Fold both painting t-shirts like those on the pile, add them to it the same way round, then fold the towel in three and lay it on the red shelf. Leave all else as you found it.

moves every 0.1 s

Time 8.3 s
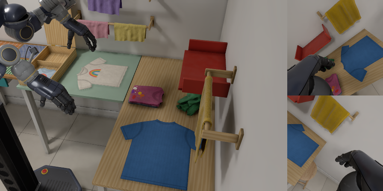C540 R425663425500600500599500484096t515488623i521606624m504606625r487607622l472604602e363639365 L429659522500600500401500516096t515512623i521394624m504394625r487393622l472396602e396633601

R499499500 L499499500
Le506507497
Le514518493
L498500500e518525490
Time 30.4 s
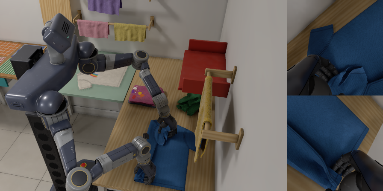C540 R499788437451587508586550486043t515518624i520575625m504576625r487576622l472577609e441724386 L532788505467594506407466515043t515482624i521425626m504425625r487424621l473422609e495710577

R500499500 L500499501
R500499500500500499500 L501498501
R501498500500500497500 L501498500499500498500
R502499500500500495500 L502499499499500496500
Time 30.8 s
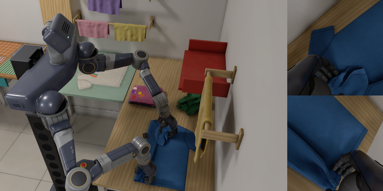C540 R500788437454588508587547486043t515518624i520575625m504576625r487576622l472577609e441724386 L533788505468595505407468516043t515482624i521425626m504425625r487424621l473422609e495710577

R504499499499500493500 L504499500499500496500
R506499499499500493500 L506499500499499496500
R508498500499500493500 L508499499499499495500
R508498499499500493500 L508500499499500495500
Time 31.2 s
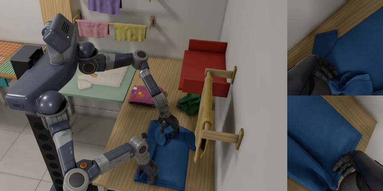C540 R504788437463593506592537485043t515518624i520575625m504576625r487576622l472577609e439725386 L536788504475597504404475515043t515482624i521425626m504425625r487424621l473422609e495711578

R508499499499500493500 L509499499499500495500
R507499499499500493500 L508499499499500495500
R507499499499500492500 L508498498499500494500
R507498498499500491500e495500498 L508498499499500494500
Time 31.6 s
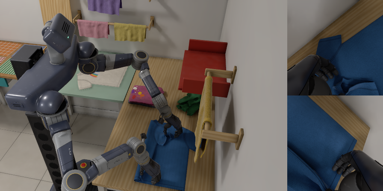C540 R508788436474596505595526484043t515518624i520575625m504576625r487576622l472577609e437726385 L541788503483599502403483516043t515482624i521425626m504425625r487424621l473422609e495711577

R507497498498500491500 L508497498499500494500
R508497497498500492500 L508497498499500493500
R509497498499500492500 L508497498499500493500e501498498
R509496498499500493500 L508496498499500495500
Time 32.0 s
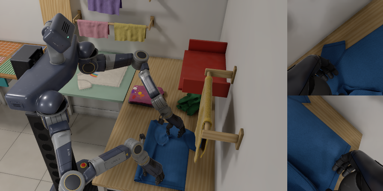C540 R512786435486599502598514484043t515518624i520575625m504576625r487576622l472577609e435726384 L545787502492600501402492516043t515482624i521425626m504425625r487424621l473422609e495711577

R510495499499500494500 L509495498499500496500
R512494498499500494500 L509494498500500496500
R514493498500500495500 L509493498500500497500
R515491498500500496500 L509491498499500498500
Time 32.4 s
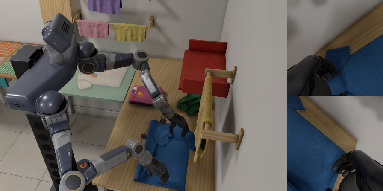C540 R519784433494600502599506484043t515518624i520575625m504576625r487576622l472577609e435727385 L550784501497600500401497516043t515482624i521425626m504425625r487424621l473422609e496710576

R516490498499500496500e510494502 L509490499499500498500
R517489499499500496500 L509489499500500498500
R516489498499501496500 L508489499500500498500
R510492499 L504492500
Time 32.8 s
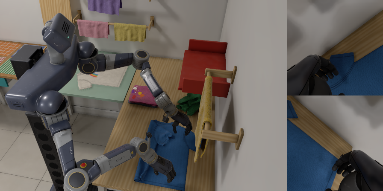C540 R526780432499600500599501483043t515518624i520575625m504576625r487576622l472577609e439725386 L554780500500600500401500516043t515482624i521425626m504425625r487424621l473422609e496708575

R502497500500500499500
hold
hold
hold
hold
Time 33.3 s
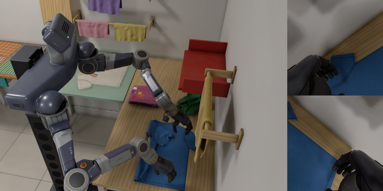C540 R526779432500600500599500484043t515518624i520575625m504576625r487576622l472577609e439725386 L554779500500600500401500516043t515482624i521425626m504425625r487424621l473422609e496708575

R503501499 L502504499500501500500
R507503498 L506509499500503500500e502503493
R510505498500501501500 L508511499500504500500
R510505497 L510510498500504499500
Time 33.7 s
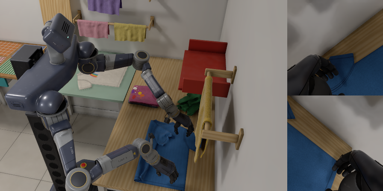C540 R529781431499600500599501483043t515518624i520575625m504576625r487576622l472577609e441725387 L557783500500600500402500520043t515482624i521425626m504425625r487424621l473422609e497709574

R511506497 L512510497500504500500
R513506497500501500500 L514509496500505500500
R515506496500501501500e513498507 L517506495500507500500
R515506496e514496507 L519504495500508501500
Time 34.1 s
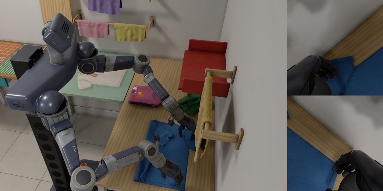C540 R535784430498600501598502482043t515518624i520575625m504576625r487576622l472577609e445725389 L563787498499600500404499528043t515482624i521425626m504425625r487424621l473422609e497712569

R516506496 L521502494500509501500
R515506496500501500500 L522502494500509501500
R513506497 L521502495501508501500
R512506498500501501500 L518503495501508500500
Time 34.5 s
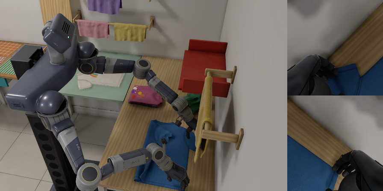C540 R542787428497600501598503481043t515518624i520575625m504576625r487576622l472577609e450725392 L573788495497600501408496540043t515482624i521425626m504425625r487424621l473422609e498716560

R510506498 L515503496500507500500
R508507499 L513504497500505501500
R506507500500500501500 L511506498501504501500
R505506500 L508506498501503500500
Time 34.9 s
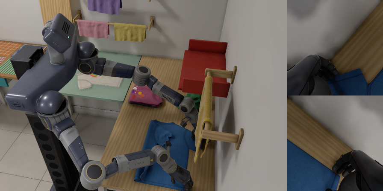C540 R547791427495600501598505480043t515518624i520575625m504576625r487576622l472577609e453726396 L580791493495600502412495548043t515482624i521425626m504425625r487424621l473422609e497719549

R502504499 L503504500
hold
hold
hold
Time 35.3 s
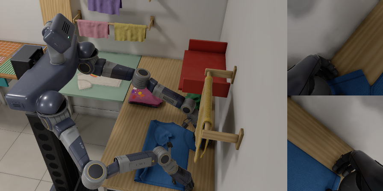C540 R547792427495600501598505480043t515518624i520575625m504576625r487576622l472577609e454727396 L581792492495600502413495549043t515482624i521425626m504425625r487424621l473422609e497720545

hold
hold
R499499501 L497498501
hold
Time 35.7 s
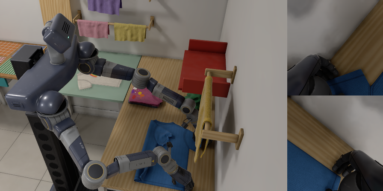C540 R547792427495600501598505480043t515518624i520575625m504576625r487576622l472577609e454727396 L581792492495600503413495549043t515482624i521425626m504425625r487424621l473422609e497720546

hold
L497498501
hold
hold
L498499501
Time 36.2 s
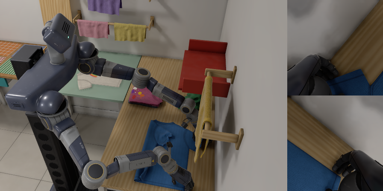C540 R547792427495600501598505480043t515518624i520575625m504576625r487576622l472577609e454727396 L581792493495600503413495549043t515482624i521425626m504425625r487424621l473422609e497720546

L498500501
R499501501 L498501501
R499502501 L497502501
R499502501 L497502501
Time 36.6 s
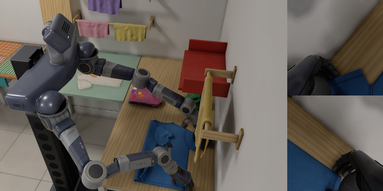C540 R547792427495600501598505480042t515518624i520575625m504576625r487576622l472577609e454727396 L581792492496600502413495549043t515482624i521425626m504425625r487424621l473422609e497720546

R499502500 L497503501
hold
R499502500i501500501 Li500499500
L497504501
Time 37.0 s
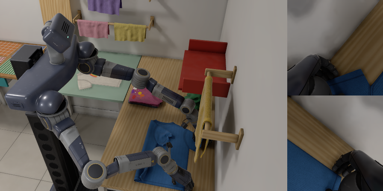C540 R547792427495600501598505480042t515518624i521575625m504575625r487576622l472577609e454727397 L581792492496600502413496549042t515482624i521426625m504425625r487424621l473422609e497721546

Rm501500501
hold
Ri500501500 Li500498500
hold
Ri500502500
R498503501500500500500t500505500i500495500m500495500r500495500l501495500 L496503502t500494500i500503501m500504501r500505500l500506500
R496503502500500499500 L495503503500500499500
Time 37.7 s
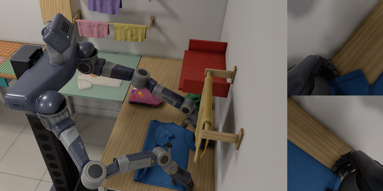C540 R548792427496600501598504480041t515519624i521574625m504575625r487575622l472576609e453727396 L581792492496600502413496549041t515481625i521426625m504425625r487425621l473423609e497721546

R495502502t500505500m500495500r500495500l500495500 L494503503i500504500m500505500r500505500l500506500
R494502502t500504500i500495500m500495500r500495500l500495500 L493504504500500500500t500495500i500507500m500506500r500505500l500505500
R495502501t500504500i500495500m500495500r500495500l500495500 L493503504m500506500r500505500l500505500
R495502501499500500500t500504500i500494500m500495500r500495500l500495500 L494503503t500496500i500506500m500506500r500505500l500505500
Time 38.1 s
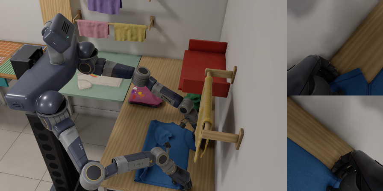C540 R546792427497600501598503480029t515525624i521569626m504567625r487568622l473569609e452728396 L580792493498600501413498549028t515474624i521429626m504433626r487432621l472431609e497721551

R495502501t500504500i500494500m500495500r500495500l500495500 L494503503t500496500i500508500m500506500r500505500l500505500
R495502501500500501500t500504500i500494500m500495500r500495500l500495500 L494503503t500496500m500506500r500505500l500505500
R495502501t500504500i500494500m500495500r500495500l500495500 L494503504t500496500i500508499m500506500r500505500l500505500
R495502501t500504500i500493499m500495499r500495500l500495500 L494503504t500496500i500509499m500506499r500505500l500505500
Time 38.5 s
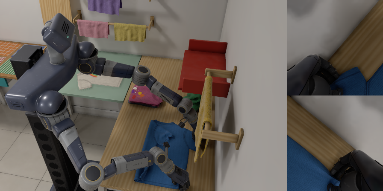C540 R545792427497600501598503480017t515530624i521563626m504561626r487562622l472563609e451728395 L579792494498600501413498549017t515469624i521435626m504440626r487439621l472438609e497721553

R495502501t500504500i500493499m500495499r500495500l500495500 L495503503t500496500i500508499m500506499r500505500l500505500
R495501501t500503500i500494500m500495500r500495500l500495500 L495503503t500496500i500506500m500506500r500505500l500505500
R496501500t500503500i500495500r500495500l500495500 L495503503t500496500i500506500m500505500r500505500l500505500
R496502500t500503500i500495500m500496500r500495500l500495500 L495503503t500496500i500506500m500505500r500505500l500505500
